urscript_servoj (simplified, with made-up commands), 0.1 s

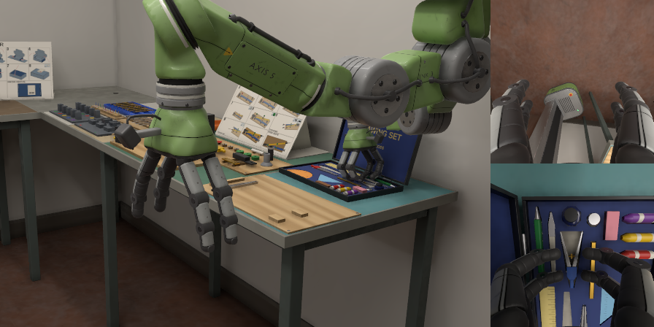R joints 45 -5 28 74 123 140 22, 316 -449 8, -17 11 -98, 53 85 0, 28, tips 19 -22 130, 18 21 131, -18 21 131, -18 -22 130. L joints 54 -18 87 46 113 155 -143, 320 531 217, 0 0 -100, 92 -38 0, 126, tips 18 74 147, 18 -74 147, -18 -74 147, -18 74 147. Torso joints 776. Base. Camera -54 1159 495, 40 -88 -26, -91 -42 3
right: servoj([0.7894, -0.0786, 0.4873, 1.2955, 2.1526, 2.4490, 0.3866])
right: rq_move(199)
right: set_thumb([0.019, -0.022, 0.130])
right: set_index([0.018, 0.021, 0.131])
right: set_middle([-0.018, 0.021, 0.131])
right: set_ring([-0.018, -0.022, 0.130])
left: servoj([0.9488, -0.3072, 1.5123, 0.8096, 1.9803, 2.7122, -2.4997])
left: rq_move(0)
left: set_thumb([0.018, 0.074, 0.147])
left: set_index([0.018, -0.074, 0.147])
left: set_middle([-0.018, -0.074, 0.147])
left: set_ring([-0.018, 0.074, 0.147])
set_torso([0.776])
set_base([0.000, 0.000, 0.0000])

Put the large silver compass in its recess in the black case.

right: servoj([0.7881, -0.0850, 0.5000, 1.2975, 2.1407, 2.4652, 0.3755])
right: set_middle([-0.018, 0.021, 0.130])
right: set_ring([-0.018, -0.021, 0.130])
set_base([0.000, 0.000, 0.0001])
